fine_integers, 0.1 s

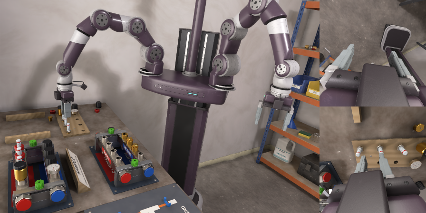R 358 -490 94, 1 1 -100, -53 -85 -1, 34. L 242 416 227, 0 0 -100, 0 -100 0, 94. Base. Camera 1235 276 600, -88 -30 -36, -35 93 10
35813,-48950,9442,-30071,8577,-41,3367,24160,41599,22670,31384,-5,7,9400,0,0,0

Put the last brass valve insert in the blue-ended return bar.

34152,-55051,8525,-30297,8207,44,3367,24156,41577,22680,31388,-3,-8,9400,-1,3,1
